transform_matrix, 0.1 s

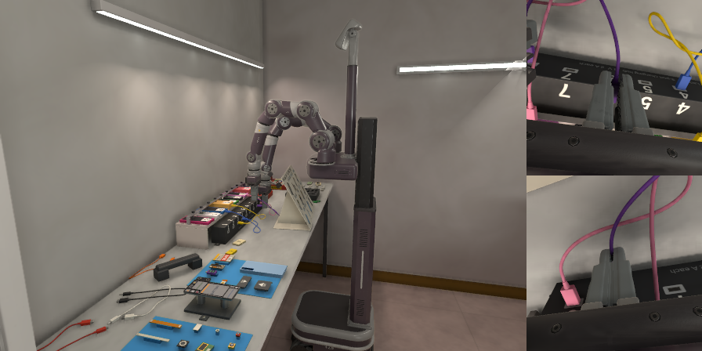R 401 25 851, 1 0 -100, 0 100 0, 2. L 419 152 931, 0 0 -100, -1 100 0, 10. Base. Camera -148 1814 1408, 29 -94 -20, -96 -29 -1
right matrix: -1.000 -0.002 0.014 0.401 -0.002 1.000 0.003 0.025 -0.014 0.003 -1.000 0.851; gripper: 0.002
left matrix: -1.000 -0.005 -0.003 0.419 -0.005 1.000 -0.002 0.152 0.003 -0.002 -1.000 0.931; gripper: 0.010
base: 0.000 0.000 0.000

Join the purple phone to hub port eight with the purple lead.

right matrix: -1.000 -0.002 0.012 0.401 -0.002 1.000 0.002 0.025 -0.012 0.002 -1.000 0.851; gripper: 0.000
left gripper: 0.000
